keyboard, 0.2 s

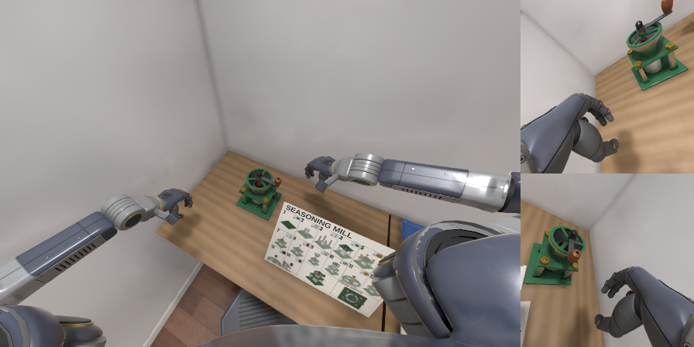R 206 529 384, 7 99 10, -46 -5 88, 38, tips 15 20 124, 24 73 125, 7 73 125, -10 40 66, -21 39 59. L -284 597 293, 1 100 0, -28 1 -96, 30, tips 15 -24 124, 24 -69 126, 6 -70 125, -10 -40 66, -21 -39 59. Base. Camera 818, 0 79 62, 100 0 0

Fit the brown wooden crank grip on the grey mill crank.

R> d14 r2 s4
